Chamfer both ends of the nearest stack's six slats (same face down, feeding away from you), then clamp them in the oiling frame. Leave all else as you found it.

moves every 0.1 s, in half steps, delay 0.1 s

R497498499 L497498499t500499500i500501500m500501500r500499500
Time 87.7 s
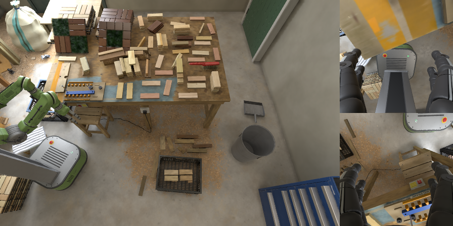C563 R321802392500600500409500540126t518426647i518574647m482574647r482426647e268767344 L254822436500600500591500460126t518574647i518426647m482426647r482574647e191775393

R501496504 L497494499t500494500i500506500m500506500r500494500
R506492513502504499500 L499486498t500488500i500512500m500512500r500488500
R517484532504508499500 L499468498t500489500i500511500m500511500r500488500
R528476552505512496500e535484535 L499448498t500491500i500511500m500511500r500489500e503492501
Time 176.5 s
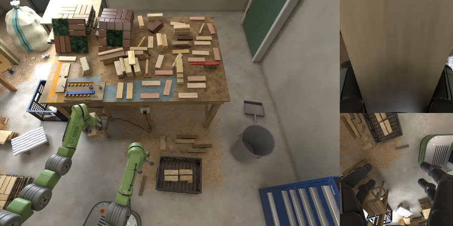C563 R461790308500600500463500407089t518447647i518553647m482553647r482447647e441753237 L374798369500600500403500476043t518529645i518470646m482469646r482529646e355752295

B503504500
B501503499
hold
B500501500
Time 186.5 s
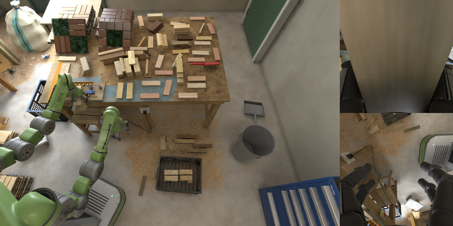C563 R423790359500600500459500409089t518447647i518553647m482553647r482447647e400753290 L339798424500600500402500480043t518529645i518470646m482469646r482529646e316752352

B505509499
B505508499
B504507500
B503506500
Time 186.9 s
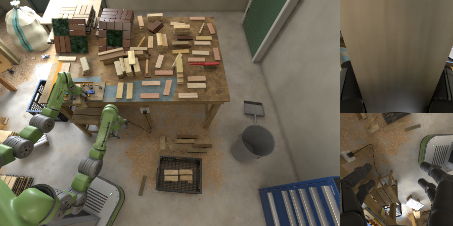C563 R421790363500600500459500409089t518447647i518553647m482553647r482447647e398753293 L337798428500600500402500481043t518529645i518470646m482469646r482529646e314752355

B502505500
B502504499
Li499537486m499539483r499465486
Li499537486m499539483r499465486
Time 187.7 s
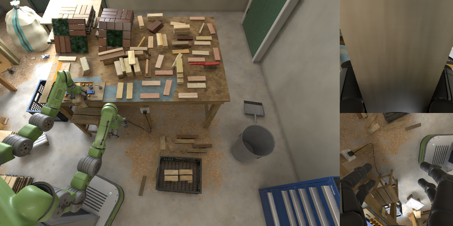C563 R419790364500600500459500409089t518447647i518553647m482553647r482447647e396753295 L336798430500600500402500481043t518529645i518470646m482469646r482529646e312752358

Li499537486m499539483r499465486 B504507499
Li499537486m499539483r499465486 B504507499
Li499537486m499539483r499465486 B505508499
Li499537486m499539483r499465486 B505509499
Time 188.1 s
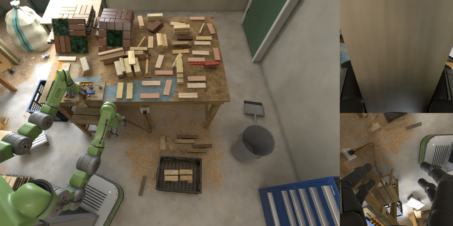C563 R417790367500600500458500409089t518447647i518553647m482553647r482447647e394753297 L334798432500600500402500481043t518529645i518470646m482469646r482529646e311752360

Li499537486m499539483r499465486 B505509499
Li499537486m499539483r499465486 B505509499
Li499537486m499539483r499465486 B505509499
Lt501472489i499537486m499539483r499465486 B505510499
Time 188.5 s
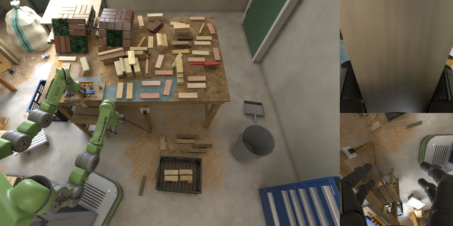C563 R415790370500600500458500409089t518447647i518553647m482553647r482447647e392753300 L332798436500600500402500481043t518529645i518470646m482469646r482529646e309752363

Li499537486m499539483r499465486 B505509499
Li499537486m499539483r499465486 B505509499
Li499537486m499539483r499465486 B505508499
Li499538485m499539483r499465486 B504507499
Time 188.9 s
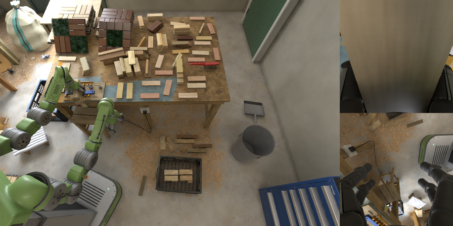C563 R413790373500600500458500409089t518447647i518553647m482553647r482447647e390753304 L330798439500600500402500482043t519529645i518469646m482469646r482529646e307752367

Li499538485m499539483r499465486 B503506500
Li499537486m499539483r499465486 B502505500
Li499537486m499539483r499465486 B502503500
Li499537486m499539483r499465486 B501502499
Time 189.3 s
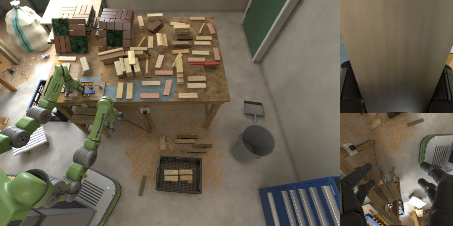C563 R411790375500600500458500409089t518447647i518553647m482553647r482447647e388753306 L329798441500600500402500482043t519529645i518469646m482469646r482529646e305752369

Li499538485m499539483r499465486
Li499538485m499539483r499465486 B501501500
Lt499472489i499537486m499539483r499465486 B501502500
B502503500
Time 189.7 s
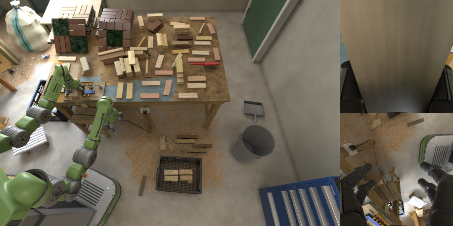C563 R411790376500600500458500409089t518447647i518553647m482553647r482447647e387753307 L329798442500600500402500482043t519529645i518469646m482469646r482529646e304752370

B503505499
B504506500
B504507499
B504508499
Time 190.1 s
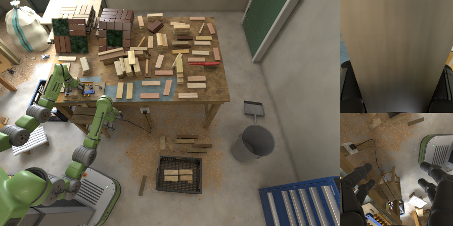C563 R410790378500600500458500409089t518447647i518553647m482553647r482447647e386753308 L328798444500600500402500482043t518529645i518470646m482469646r482529646e304752372

B504508499
B505509499
B505509499
B506510499
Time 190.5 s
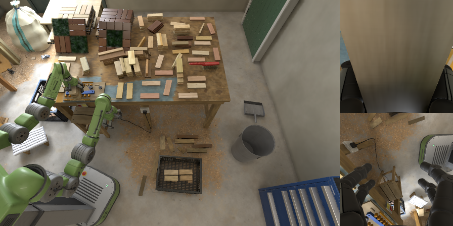C563 R408790380500600500457500410089t518447647i518553647m482553647r482447647e384753311 L326798447500600500402500482043t518529645i518470646m482469646r482529646e302752375

B505509499
B505509499
B505509499
B505508499
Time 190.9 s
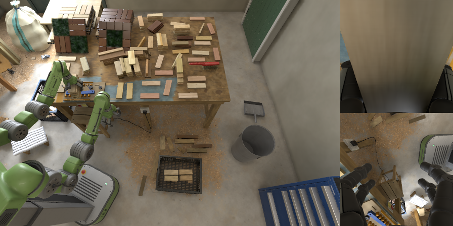C563 R406790384500600500457500410089t518447647i518553647m482553647r482447647e381753315 L323798451500600500402500482043t518529645i518470646m482469646r482529646e299752379

B504507499
B503506500
B503505500
B502504500
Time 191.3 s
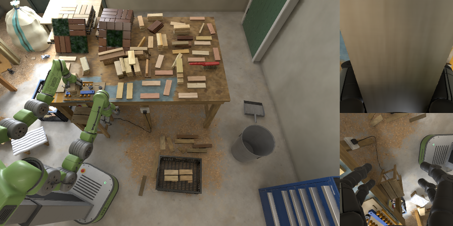C563 R404790387500600500457500410089t518447647i518553647m482553647r482447647e380753318 L322798454500600500402500483043t518529645i518470646m482469646r482529646e297752382

hold
B501501500
B501501500
hold
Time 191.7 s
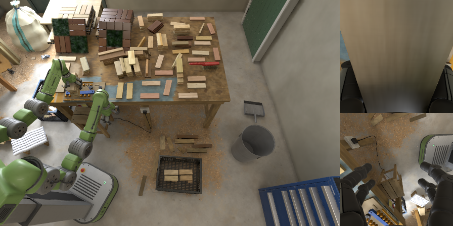C563 R404790387500600500457500410089t518447647i518553647m482553647r482447647e379753318 L321798454500600500402500483043t518529645i518470646m482469646r482529646e297752382

B501502499
B501503499
B502504499
B503505500
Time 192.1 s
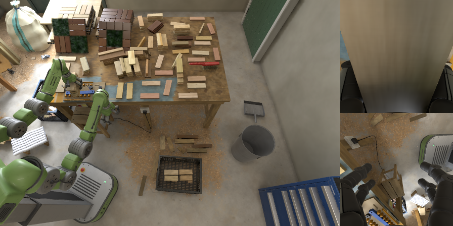C563 R403790388500600500457500410089t518447647i518553647m482553647r482447647e378753319 L321798455500600500401500483043t518529645i518470646m482469646r482529646e296752383

B503506500
B503506500
B504507499
B505508499
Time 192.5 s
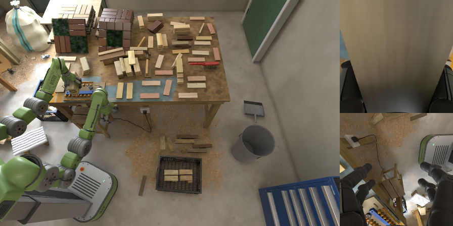C563 R401790390500600500457500410089t518447647i518553647m482553647r482447647e377753321 L320798457500600500401500483043t518529645i518470646m482469646r482529646e295752386

B505509499
B505509499
B506510499
B506511499
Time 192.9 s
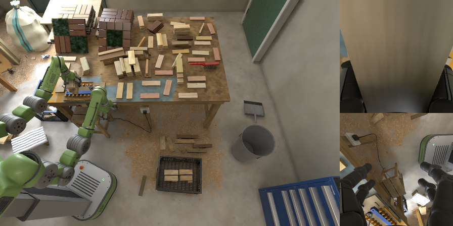C563 R400790393500600500456500410089t518447647i518553647m482553647r482447647e375753324 L318798460500600500401500483043t518529645i518470646m482469646r482529646e293752388

B506512499
B507512498
B507513498
B508513499
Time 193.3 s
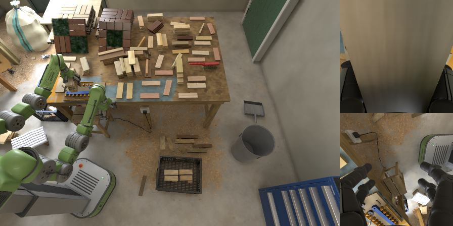C563 R397790397500600500456500410089t518447647i518553647m482553647r482447647e372753328 L316798465500600500401500484043t518529645i518470646m482469646r482529646e290752393

B508514499
B508514499
B508515498
B508515498
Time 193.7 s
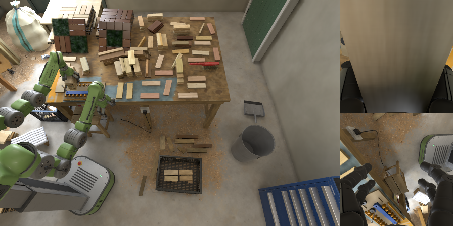C563 R394790402500600500456500410089t518447647i518553647m482553647r482447647e369753333 L312798470500600500401500484043t518529645i518470646m482469646r482529646e287752398

B509515498
B509515499
B509516499
Li499537486m499539483r499465486 B509516498
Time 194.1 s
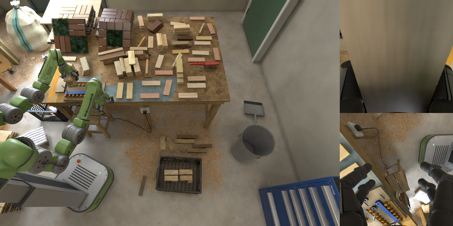C563 R390790408500600500455500411089t518447647i518553647m482553647r482447647e365753339 L309798476500600500401500484043t518529645i518470646m482469646r482529646e284752404

B509516498
B509516498
B509516498
B509516498
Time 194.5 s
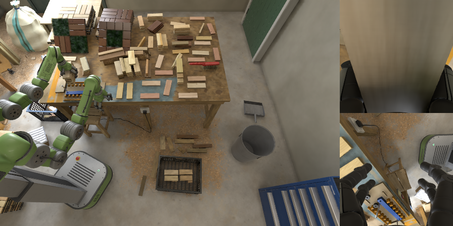C563 R386790414500600500455500411089t518447647i518553647m482553647r482447647e361753345 L306798483500600500401500485043t518529645i518470646m482469646r482529646e280752411

Li499537486m499539483r499465486 B509516499
Li499537486m499539483r499465486 B509516499
Li499537486m499539483r499465486 B509516498
Li499537486m499539483r499465486 B509516498
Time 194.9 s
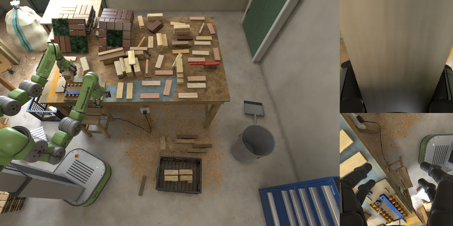C563 R383790420500600500454500411089t518447647i518553647m482553647r482447647e357753351 L302798489500600500401500485043t518529645i518470646m482469646r482529646e276752417

Li499537486m499539483r499465486 B508516498
Li499537486m499539483r499465486 B508515499
Li499537486m499539483r499465486 B508515499
Li499537486m499539483r499465486 B508514499
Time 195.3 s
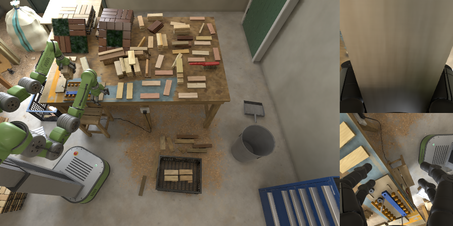C563 R378790426500600500454500411089t518447647i518553647m482553647r482447647e352753358 L299798496500600500401500486043t518529645i518470646m482469646r482529646e272752425

Li499537486m499539483r499465486 B508514498
Li499537486m499539483r499465486 B508513498
Li499537486m499539483r499465486 B508513498
Li499537486m499539483r499465486 B507512499
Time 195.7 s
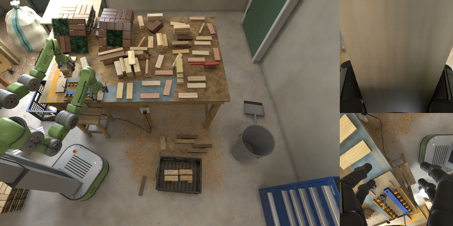C563 R376790431500600500454500411089t518447647i518553647m482553647r482447647e349753363 L296798501500600500401500486043t518529645i518470646m482469646r482529646e269752430

Li499537486m499539483r499465486 B506512499
Li499537486m499539483r499465486 B506511499
Li499537486m499539483r499465486 B506511499
Li499537486m499539483r499465486 B506510499
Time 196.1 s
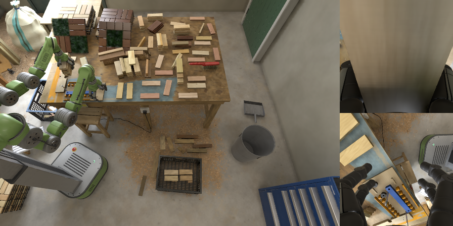C563 R373790435500600500453500412089t518447647i518553647m482553647r482447647e346753367 L294798505500600500401500487043t518529645i518470646m482469646r482529646e266752435

Li499537486m499539483r499465486 B505509499
Li499537486m499539483r499465486 B504508499
Li499537485m499539483r499465486 B504507499
Li499537485m499539483r499465486 B504506499
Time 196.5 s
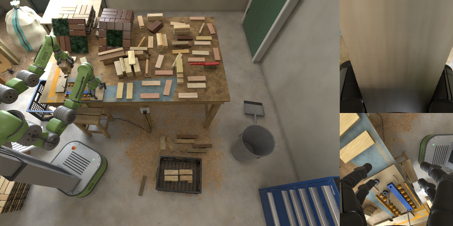C563 R371790438500600500453499412089t518447647i518553647m482553647r482447647e344753370 L292798508500600500401500487043t518529645i518470646m482469646r482529646e264752437

Li499537486m499539483r499465486 B503506499
Li499537486m499539483r499465486 B502505500
Li499537486m499539483r499465486 B502504500
Li499537485m499539483r499465486 B502503500
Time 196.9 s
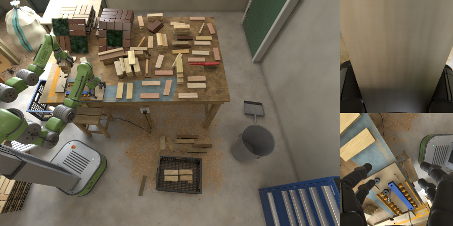C563 R370790440500600500453500412089t518447647i518553647m482553647r482447647e342753372 L291798510500600500401500487043t518529645i518470646m482469646r482529646e263752440

Li499537485m499539483r499465486 B502503500
Li499537486m499539483r499465486
Li499537486m499539483r499465486
Li499537486m499539483r499465486
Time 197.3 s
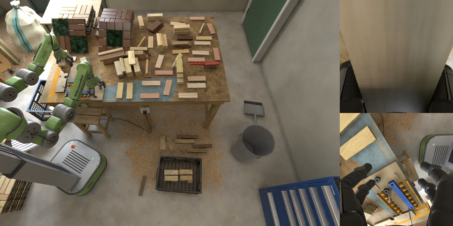C563 R369790441500600500453500412089t518447647i518553647m482553647r482447647e342753373 L290798511500600500401500487043t518529645i518470646m482469646r482529646e263752441

Li499537485m499539483r499465486
Li499537485m499539483r499465486
Li499537486m499539483r499465486
Li499537486m499539483r499465486
Li499537486m499539483r499465486
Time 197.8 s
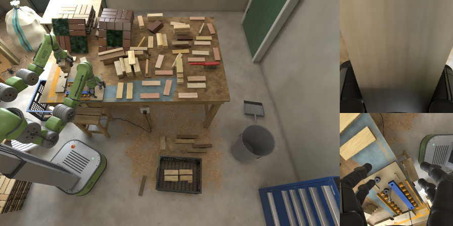C563 R369790441500600500453500412089t518447647i518553647m482553647r482447647e342753373 L290798511500600500401500487043t518529645i518470646m482469646r482529646e263752441

Li499537485m499539483r499465486
Li499537485m499539483r499465486
Li499537486m499539483r499465486
Li499537486m499539483r499465486
L499498496i499537486m499539483r499465486
L497502499i499537485m499539483r499465486
L496510501i499537485m499539483r499465486
L496518506i499537486m499539483r499465486
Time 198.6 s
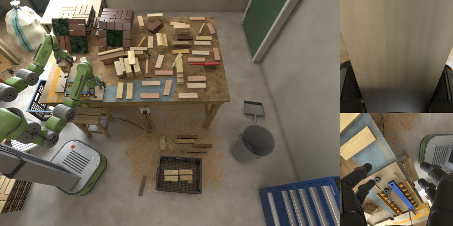C563 R369790441500600500453500412089t518447647i518553647m482553647r482447647e342753373 L290799511500600500401500487043t518529645i518470646m482469646r482529646e262752441

L496532506i499537486m499539483r499465486
L495540504i499537485m499539483r499465486
L496546501i499537485m499539483r499465486
L497548499i499537485m499539483r499465486
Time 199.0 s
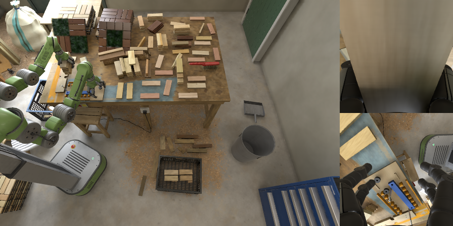C563 R369790441500600500453500412089t518447647i518553647m482553647r482447647e342753373 L290806513500600500401500487043t518529645i518470646m482469646r482529646e262754441

L499548496i499537486m499539483r499465486
L501548496i499537486m499539483r499465486
L501548496i499537485m499539483r499465486
L501548496i499537485m499539483r499465486
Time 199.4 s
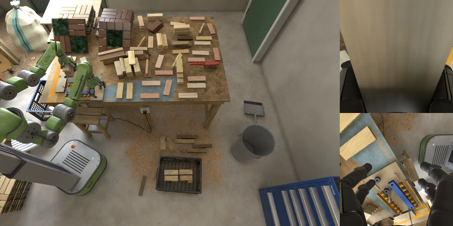C563 R369790441500600500453500412089t518447647i518553647m482553647r482447647e342753373 L289817513500600499401500487043t518529645i518470646m482469646r482529646e262756441

L499544496i499537485m499539483r499465486
L499534498i499537486m499539483r499465486
L499526498i499537486m499539483r499465486
L499518496i499537485m499539483r499465486
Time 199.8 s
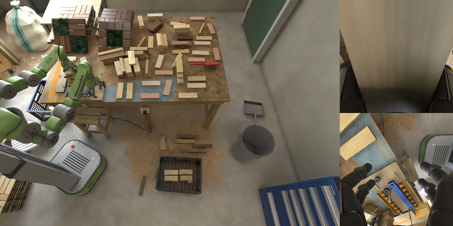C563 R369790441500600500453500412089t518447647i518553647m482553647r482447647e342753373 L289827513500600499401500487043t518529645i518470646m482469646r482529646e262757441

L499510496i499537485m499539483r499465486
L499506496i499537485m499539483r499465486
Li499537486m499539483r499465486
Li499537485m499539483r499465486
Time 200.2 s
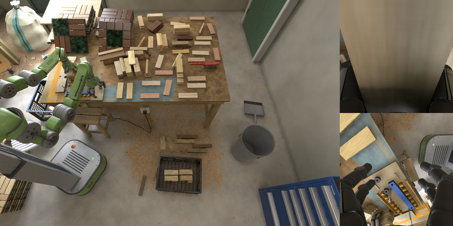C563 R369790441500600500453500412089t518447647i518553647m482553647r482447647e342753373 L289831513500600500401500487043t518529645i518470646m482469646r482529646e262757442

L499496496i499537485m499539483r499465486
Li499537485m499539483r499465486
Lt500474490i499536487m499537485r499467488
R494500502500498500500 L499498496t500487496i499518496m499519495r499483496
R487502506500494500500 Lt500501500i500500501m500500501r500500501
R473506519500488500500e492498515 Li500499500m500499500r500501500
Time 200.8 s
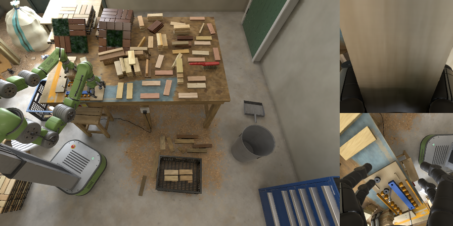C563 R369790441500600500453500412089t518447647i518553647m482553647r482447647e342753373 L289831513500600500401500487044t519529645i518469646m482469646r482529646e262757442

R454512534500480500500e486492521 Lt500501500i500499500m500499500r500501500
R438518548500472500500e478492530 Lt500501499i500499499m500499499r500501499
R426522556502468499500e474496536 L499498496t500503500i500497500m500498500r500502500
R419524560502464499500 Lt500505501i500495500m500495500r500506500
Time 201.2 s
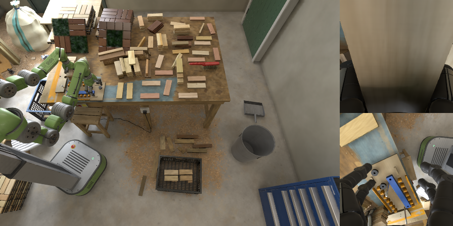C563 R361792448500600499465499406090t518447647i518553647m482553647r482447647e339751377 L289831513500600500401500487049t519532645i518467646m482467646r482532646e262756442

R417524561502464499500 Lt500503501i500498500m500498500r500504500
R424520557503466501500 L501494496t500506501i500495500m500494500r500510500
R432518550503470501500 L501490496t500501500i500499500m500499500r500505500
R449514538503476501500 L499478496t500506500i500494500m500494500r500508500
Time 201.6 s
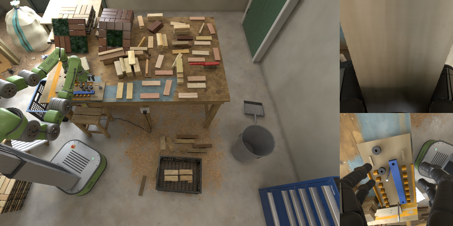C563 R344798460500600499490499401090t518447647i518553647m482553647r482447647e333751386 L289831513500600500401500487057t519536646i518463646m482463646r482537646e262756442

R468508523502484499500 L499462496t500507500i500493500m500493500r500506500
R482502510 L498448494m500494500r500504500
L501438496
L501434496
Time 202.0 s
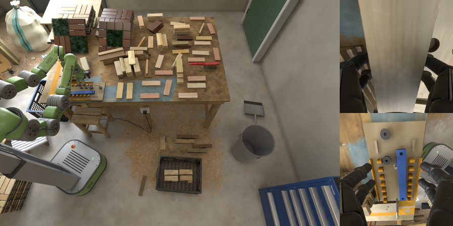C563 R336800467500600499502499400090t518447647i518553647m482553647r482447647e329750391 L289823513500600500401500487072t519544646i518456646m482456646r482545646e262757440

L501432497
L500434494
L498434492500496500500
L491446480500484500500t500506500i500494500m500494500r500506500
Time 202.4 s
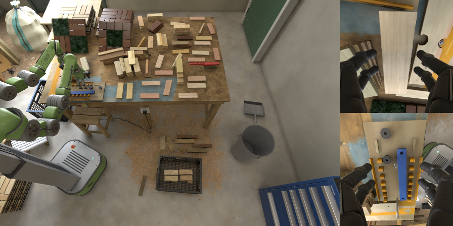C563 R336800467500600500502500400090t518447647i518553647m482553647r482447647e329750390 L289811513500600500401500487074t519545646i518455646m482456646r482545646e262756441

R501498497 L479458463498464501500t500508500i500492500m500491500r500508500
L468474441498442501500
L460486423498424501500i500496500m500496500
L454496412498416501500
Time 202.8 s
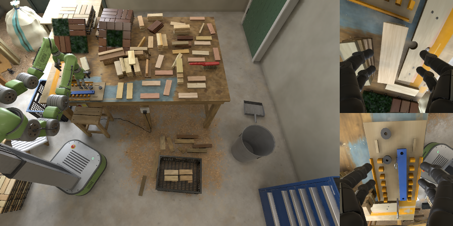C563 R336800467500600500502500400090t518447647i518553647m482553647r482447647e329750390 L286802507501600501407501464087t519552647i518449647m482448647r482551647e259759436

L452498411498412501500
L452498411498410501500
L452498411498410501500
L455498416496416501500
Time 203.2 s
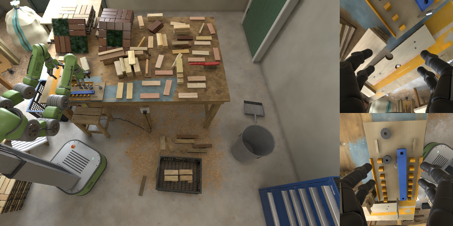C563 R336800467500600500502500400090t518447647i518553647m482553647r482447647e329750391 L275801487501600501451502413089t519553646i518448647m482447647r482552646e250768416

L461498426496426501500
L471500444497444503500
L479500463499462503500
L489500478498478501500
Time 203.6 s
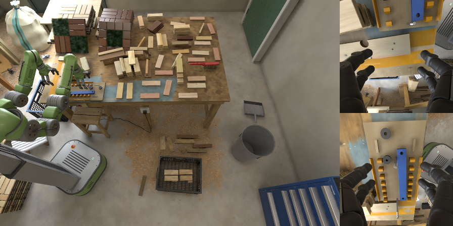C563 R336800467500600500502500400090t518447647i518553647m482553647r482447647e329750391 L268801474500600501493501400089t519553646i518447647m482447647r482552646e246767406

hold
hold
hold
hold
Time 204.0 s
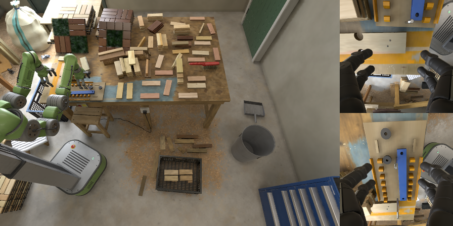C563 R336800467500600500502500400090t518447647i518553647m482553647r482447647e329750391 L267801472500600500503500400089t519553646i518447647m482447647r482552646e245767403

hold
hold
L501500496
hold
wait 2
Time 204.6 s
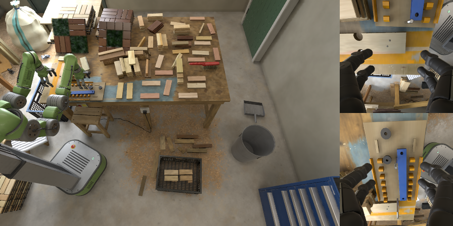C563 R336800467500600500502500400090t518447647i518553647m482553647r482447647e329750391 L267801472500600500502500400089t519553646i518447647m482447647r482552646e245767403

R499500496t500506500i500494500m500494500r500506500
R494504496500498500500t500512500i500489500m500489500r500511500
R490508495i500489500m500489500r500511500
R487510494t500507500i500488500m500488500r500512500
R484512490t500504500i500488500m500488500r500512500
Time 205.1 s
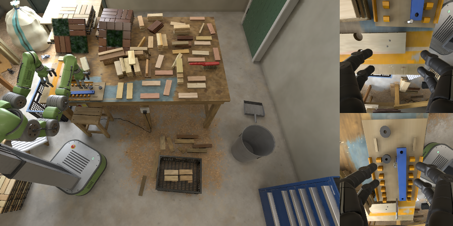C563 R335801466500600500503500400069t518458647i518543647m482543647r482457647e329751390 L267801472500600500502500400089t519553646i518447647m482447647r482552646e245767403

R480516490t500504500i500488500m500488500r500512500
R480518490501498502500t500507500i500490500m500490500r500510500
R480518490t500511500i500495500m500495500r500505500
R480516492500498500500t500503499i500495499m500495499r500505499
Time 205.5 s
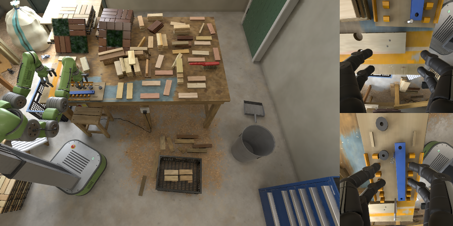C563 R331805465500600500503500400049t518464647i518530647m482530647r482470647e327753389 L267801472500600500502500400089t519553646i518447647m482447647r482552646e245767403

R478518490t500512497i500481495m500481495r500519495
R478518490t500504500i500499500m500499500r500501500
R480518490500498500500t500508499i500492498m500492498r500508498
R480516490t500499501i500508502m500508502r500492502
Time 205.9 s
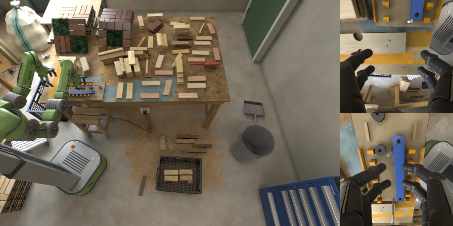C563 R326809463500600500504500400030t518474646i518521645m482521645r482479645e325756387 L267801472500600500502500400089t519553646i518447647m482447647r482552646e245767403

R480518490
R480518490
R480516492
R480514492502498499500
